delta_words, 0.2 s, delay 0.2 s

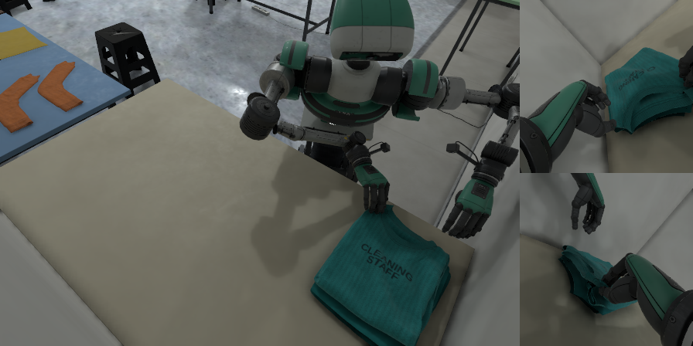R 394 779 555, 14 76 -63, 18 -65 -74, 0, tips 15 37 125, 20 52 126, 4 52 126, -13 48 122, -27 49 109. L 540 714 460, -17 95 -26, 56 31 77, 30, tips 15 -24 125, 21 -69 125, 4 -69 125, -13 -70 122, -27 -72 109. Base. Camera 852, 3 75 66, 100 -5 0

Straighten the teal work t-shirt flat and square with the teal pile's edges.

R down 3 away 2 tipaway 0 close 1t504535483i499479490m501489494r500500500l500500500 L right 0 open 1t500501499i500499500m500500500r500500500l500500500 B500500500
